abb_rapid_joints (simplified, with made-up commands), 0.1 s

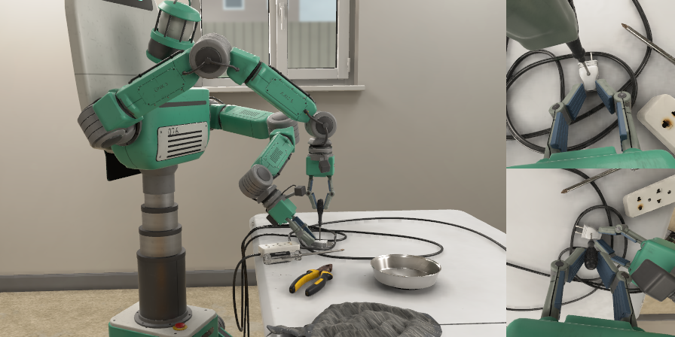R joints 124 -7 24 75 -21 -52 111, 586 -89 855, 1 0 -100, -98 -21 -1, 16. L joints 85 -12 69 76 47 82 -68, 559 -97 758, 68 14 -72, 20 -98 0, 17. Torso joints 224. Base. Camera 1001 -1444 1168, -41 90 -15, 91 41 -1
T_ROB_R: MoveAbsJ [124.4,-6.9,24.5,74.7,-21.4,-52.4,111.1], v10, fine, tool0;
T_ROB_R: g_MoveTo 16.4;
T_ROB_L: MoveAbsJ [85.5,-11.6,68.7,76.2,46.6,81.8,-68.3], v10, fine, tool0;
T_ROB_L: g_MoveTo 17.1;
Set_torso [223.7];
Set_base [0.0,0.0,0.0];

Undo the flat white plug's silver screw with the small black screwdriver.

T_ROB_R: MoveAbsJ [121.9,-2.7,30.7,74.9,-30.8,-54.5,87.5], v300, fine, tool0;
T_ROB_R: g_MoveTo 7.7;
T_ROB_L: MoveAbsJ [85.3,-11.7,68.6,75.9,46.5,81.7,-68.4], v20, fine, tool0;
T_ROB_L: g_MoveTo 9.8;
Set_torso [225.2];
Set_base [-0.1,-0.1,0.0];
